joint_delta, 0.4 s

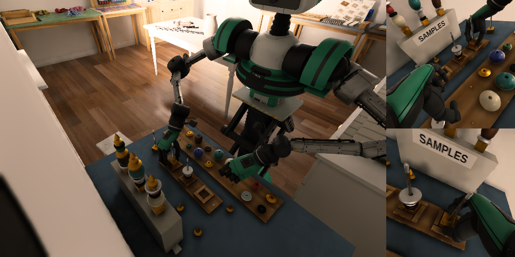R joints 48 47 -69 108 28 -54 73, 496 -84 37, 1 29 -96, 100 -1 1, 24, tips 15 26 124, 23 65 125, 6 66 125, -10 43 56, -22 42 50. L joints 42 74 -67 131 46 -38 48, 378 138 77, -7 -27 -96, -92 38 -3, 30, tips 16 -16 107, 16 -78 107, 6 -44 74, -10 -40 66, -22 -39 59. Torso joints 294. Base. Camera 797 381 702, -50 -56 -66, -75 66 1

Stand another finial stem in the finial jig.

R499496498490501502496504t500497500i499502500m500503500r500499500l500500500 L501499500498501500499499t500500499i500500500m500500500r500500500l500500500 B500500500
